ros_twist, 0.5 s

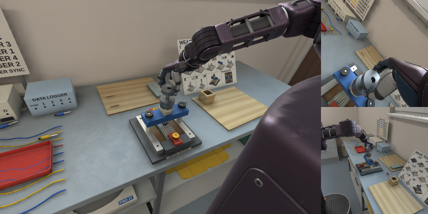R 496 -112 220, 0 0 -100, 97 24 0, 46, tips 13 10 105, 20 69 105, 5 69 105, -8 33 50, -18 33 45. Base. Camera 82 148 514, 69 -39 -61, -44 -90 7

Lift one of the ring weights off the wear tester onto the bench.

twist: {linear: {x: 0.005, y: -0.165, z: -0.089}, angular: {x: -0.01, y: 0.01, z: 0.00}}
gripper: {position: 0.031}
thumb: {thumb_x: 0.000, thumb_y: 0.000, thumb_z: 0.000}
index: {index_x: 0.000, index_y: 0.000, index_z: 0.000}
middle: {middle_x: 0.000, middle_y: 0.000, middle_z: 0.000}
ring: {ring_x: 0.000, ring_y: 0.002, ring_z: -0.003}
little: {little_x: -0.001, little_y: 0.002, little_z: -0.001}
cmd_vel: {linear: {x: 0.000, y: 0.000}, angular: {z: 0.000}}
